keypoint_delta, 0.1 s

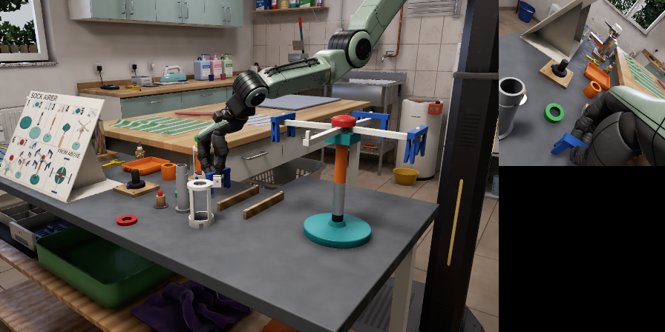R -98 326 1056, 0 100 0, -71 0 70, 9, tips 19 42 149, 31 69 150, 9 70 150, -13 50 69. Base. Camera 402, 0 28 96, 100 0 0

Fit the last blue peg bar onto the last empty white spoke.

R500468501494500507504500492t502516495i498491497m499493497r500500499 B500500500
